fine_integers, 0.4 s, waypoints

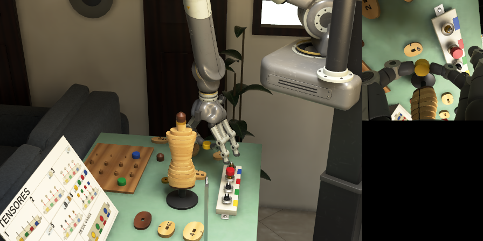R 357 126 125, 0 1 -100, -100 -3 0, 25, tips 0 -26 158, 30 95 177, 0 22 160, -30 94 176. Base. Camera -520 1336 981, 56 -69 -45, -78 -63 -1
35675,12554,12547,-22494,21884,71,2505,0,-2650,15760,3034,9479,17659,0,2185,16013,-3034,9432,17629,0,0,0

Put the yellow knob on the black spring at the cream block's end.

24049,18590,9573,-22542,21872,31,1071,0,-2380,15612,3034,9472,17665,0,1593,15802,-3034,9426,17634,-14,2,1
